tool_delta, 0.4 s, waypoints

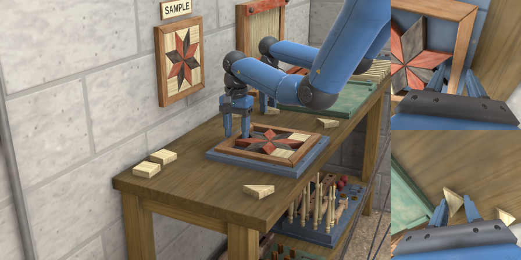R 247 555 1660, 0 100 0, -77 0 -64, 39. L 108 543 1376, 1 100 0, -85 1 53, 49. Base. Camera 580, -1 36 93, 100 4 0

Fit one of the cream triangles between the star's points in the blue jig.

R506505464500500503497 L509494478500501493503 B500500500
